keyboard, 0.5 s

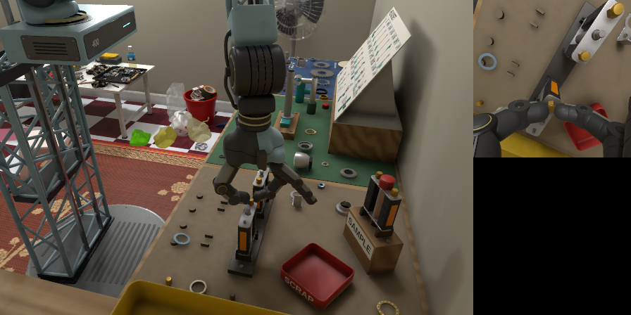R 33 473 575, 0 100 0, 98 0 21, 6, tips 0 -16 158, 30 115 165, 0 13 159, -30 118 162. Base. Camera 1359, 0 54 84, 100 0 0

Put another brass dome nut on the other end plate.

> f1 s2 e50 x6 thumb 0 3 0 index 0 -8 7 middle 0 -4 -1 ring 0 -14 9
